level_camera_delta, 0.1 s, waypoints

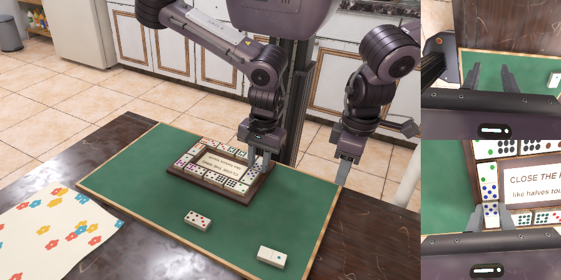R 126 549 651, 0 100 0, -85 0 53, 27. L 294 475 534, 0 100 0, -51 0 -86, 37. Base. Camera 1354, 0 58 81, 100 0 0

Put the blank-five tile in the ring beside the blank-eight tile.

R500500500500499500510 L500500500500501500500 B500500500
